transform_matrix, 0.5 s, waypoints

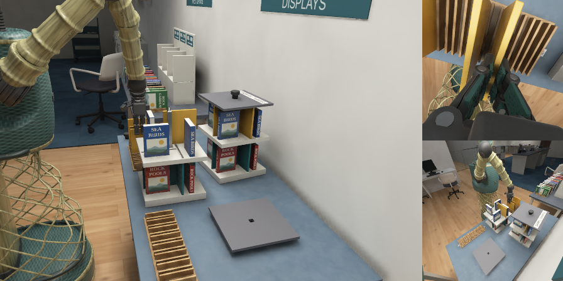R 556 -108 151, 0 0 -100, -9 -100 0, 8. Base. Camera 275 -1562 725, 38 84 -39, 92 -40 4
matrix: 0.996 -0.093 -0.003 0.556 -0.093 -0.996 0.005 -0.108 -0.003 -0.005 -1.000 0.151; gripper: 0.008
base: 0.000 0.000 0.000

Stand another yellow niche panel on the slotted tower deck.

matrix: 0.996 -0.092 -0.001 0.556 -0.092 -0.996 0.004 -0.108 -0.001 -0.004 -1.000 0.207; gripper: 0.000
